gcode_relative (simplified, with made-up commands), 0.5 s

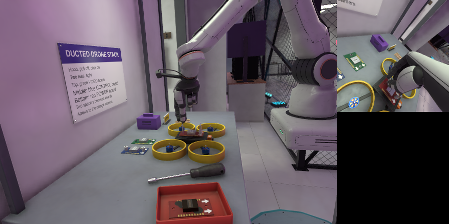R 571 76 974, 2 -1 -100, 34 -94 1, 3, tips 20 54 176, 34 78 178, 8 79 177, -15 61 80, -31 59 73. Base. Camera 383 887 1215, 28 -93 -25, -96 -27 -8

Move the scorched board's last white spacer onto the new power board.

G91 G1 X0.4 Y-0.2 Z-6.2 A0.0 B0.0 C0.0 S0.0
